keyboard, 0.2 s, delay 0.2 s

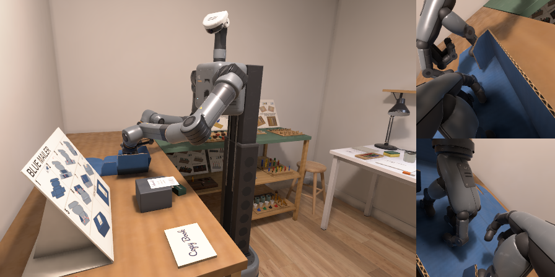R -405 400 1201, -11 99 -9, -73 -14 -67, 28, tips 17 15 108, 27 77 109, 6 44 75, -13 40 66. L -367 450 1107, 0 100 0, 48 0 -88, 28, tips 17 -16 108, 27 -77 109, 6 -44 75, -13 -40 66. Base. Camera 452, 1 25 97, 100 -4 0

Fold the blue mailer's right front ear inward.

R> a9 w14 e4 x5 thumb 0 4 -1 index 0 -4 -1 L> z5 index 0 -1 0
